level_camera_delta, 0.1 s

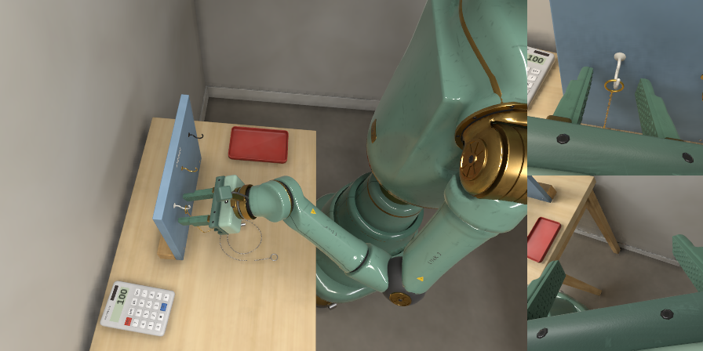R 112 572 1014, -66 64 -39, -48 3 88, 110. L -130 725 313, -90 42 6, 7 0 100, 45. Camera 1710, 4 88 48, 100 -4 0

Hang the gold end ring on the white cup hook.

R500500500 L513494499499500493500
